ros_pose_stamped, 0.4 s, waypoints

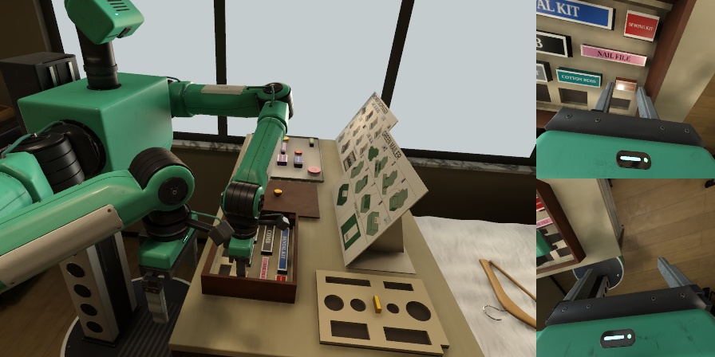R 404 -391 1034, 1 1 -100, 0 -100 -1, 110. L 463 -173 871, 0 0 -100, 9 -100 0, 41. Base. Camera 608 -749 1469, -14 86 -49, 98 19 4
right_pose: {position: {x: 0.4041, y: -0.3906, z: 1.0337}, orientation: {x: -1.000, y: 0.000, z: -0.004, w: 0.003}}
right_gripper: {position: 0.1100}
left_pose: {position: {x: 0.4630, y: -0.1733, z: 0.8705}, orientation: {x: 0.999, y: 0.045, z: 0.002, w: 0.001}}
left_gripper: {position: 0.0412}
base: {forward: 0.0000, left: 0.0000, turn_left: 0.000}

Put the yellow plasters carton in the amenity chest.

right_pose: {position: {x: 0.4039, y: -0.3904, z: 1.0338}, orientation: {x: -1.000, y: 0.000, z: -0.004, w: 0.002}}
left_pose: {position: {x: 0.4520, y: -0.1121, z: 0.9194}, orientation: {x: 0.999, y: 0.045, z: 0.001, w: 0.000}}
